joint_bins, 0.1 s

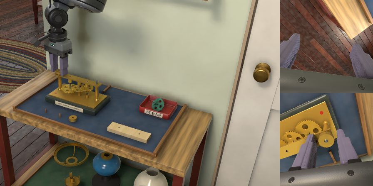R joints 49 52 -76 101 -75 -27 148, 397 -278 126, 0 0 -100, 28 96 0, 39. L joints 74 17 -94 99 -75 -14 -63, 393 -11 218, -2 -16 -99, -79 -60 11, 94. Torso joints 547. Base. Camera -637 -917 723, 83 26 -50, 33 -94 6

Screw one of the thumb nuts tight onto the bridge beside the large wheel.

128 128 128 129 128 128 128 107 128 128 128 128 128 128 128 255 128 128 128 128
